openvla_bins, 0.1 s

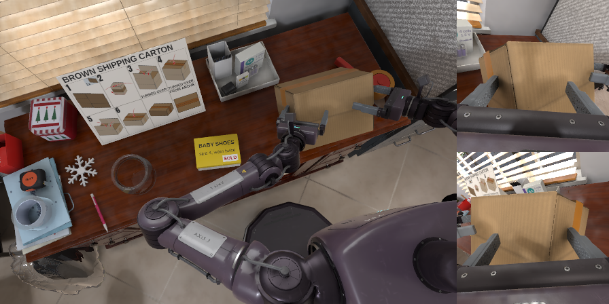R 431 -177 920, -79 -33 51, 59 -59 54, 110. L 242 -124 902, 41 -67 62, 90 19 -40, 110. Base. Camera 1065, 0 -27 -96

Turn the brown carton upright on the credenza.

126 123 129 115 132 128 255 127 123 129 115 132 128 255 128 128 128
